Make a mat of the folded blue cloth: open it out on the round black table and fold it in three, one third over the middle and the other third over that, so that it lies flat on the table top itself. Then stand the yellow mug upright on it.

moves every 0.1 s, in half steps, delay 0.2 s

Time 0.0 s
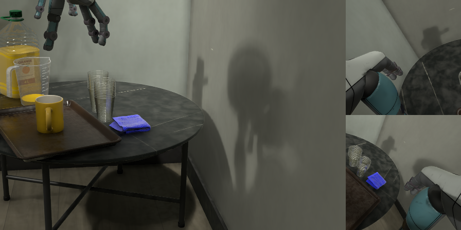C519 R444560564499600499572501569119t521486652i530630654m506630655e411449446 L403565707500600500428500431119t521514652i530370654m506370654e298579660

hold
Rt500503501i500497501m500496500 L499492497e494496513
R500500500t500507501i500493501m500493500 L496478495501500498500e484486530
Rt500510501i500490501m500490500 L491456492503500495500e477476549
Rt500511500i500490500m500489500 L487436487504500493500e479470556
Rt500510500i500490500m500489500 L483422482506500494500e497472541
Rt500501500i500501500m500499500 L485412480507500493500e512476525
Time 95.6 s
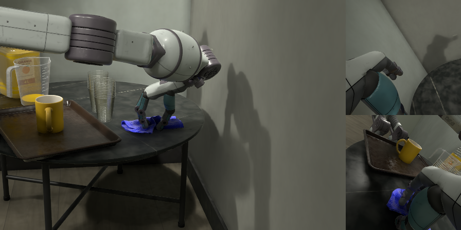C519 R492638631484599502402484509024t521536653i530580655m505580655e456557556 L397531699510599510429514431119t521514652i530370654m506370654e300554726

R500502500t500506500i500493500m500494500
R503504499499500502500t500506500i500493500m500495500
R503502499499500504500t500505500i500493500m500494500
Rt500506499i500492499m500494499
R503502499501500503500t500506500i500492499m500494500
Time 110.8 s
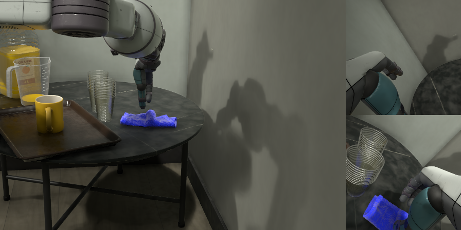C519 R483624646500600500503500600044t521526653i530590655m506590655e457532517 L397531699510599510429514431119t521514652i530370654m506370654e299553726

R510502499501544498500e499510487
R512502501503550499500e498526482
R513502502503554499500e499538487
R514502500501558498500
R514504500501560498500
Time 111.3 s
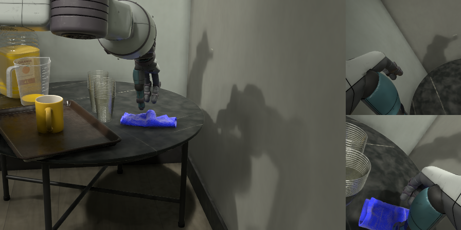C519 R485624646500600500534500594053t521522653i530595655m506595655e457533515 L397531699510599509429513431119t521514652i530370654m506370654e300554726

R515502503501560498500
R513502502501560498500e505508532
R513502502499558497500e505504535
R512504501499554497500e505506542
R509506501498542499500e504506537
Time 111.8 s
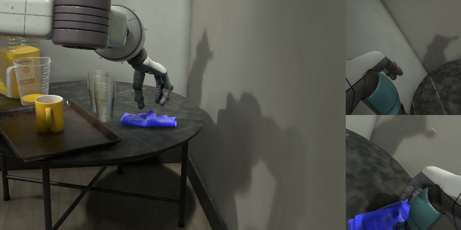C519 R489625646501600501579499561053t521521653i530595655m506595655e457539518 L397531699510599510429514431119t521514652i530370654m506370654e300554726

R507504500498530499500e503502528
R503500499498516499500
hold
hold
hold
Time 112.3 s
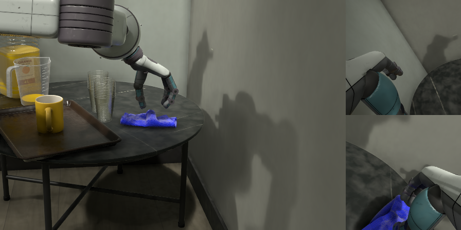C519 R492626646502600501595498531053t521521653i530595655m506595655e458540526 L397531699510599510429514431119t521514652i530370654m506370654e300553726

R500514500500504500500
R500526500500508500500
R499538502501508498500
R499544502501508498500
R497540501e500514517
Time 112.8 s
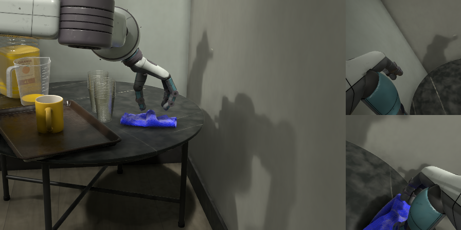C519 R492628647502600500596498528053t521521653i530595655m506595655e458541527 L397531699510599510429514431119t521514652i530370654m506370654e300554726

R498532499
R498520499
R498512499
R500506500 L500500500
hold
